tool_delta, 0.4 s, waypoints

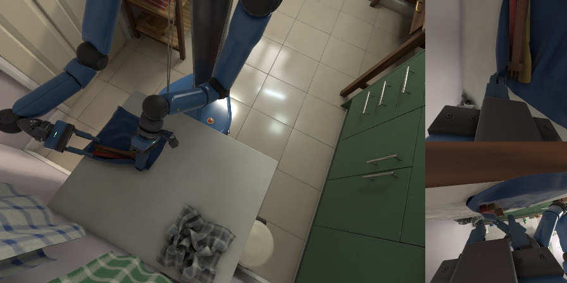R -370 694 185, 86 47 -21, 24 0 97, 47. L -198 692 127, -32 71 -63, 32 71 63, 3. Base. Camera 1521, 8 95 30, 100 -8 0

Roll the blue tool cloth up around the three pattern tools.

R504500507500500500500 L500500500500500500497 B500500500
